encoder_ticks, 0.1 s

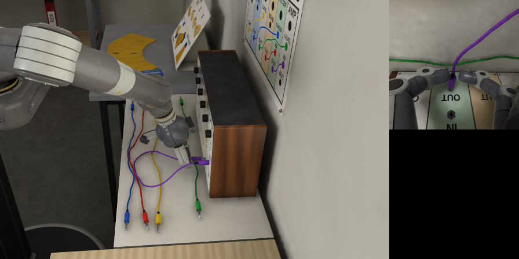R joints 52 71 59 123 -129 49 -24, 587 36 44, 37 11 -92, -10 99 7, 13, tips 0 -19 158, 30 121 160, 0 17 160, -30 121 160. Torso joints 838. Camera 563 -949 835, 3 82 -57, 100 -2 3
2634,2860,2720,3449,577,2609,1776,13,0,-19,158,30,121,160,0,17,160,-30,121,160,838

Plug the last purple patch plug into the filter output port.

2636,2859,2718,3451,577,2605,1772,14,0,-19,158,30,125,157,0,17,160,-30,125,157,838
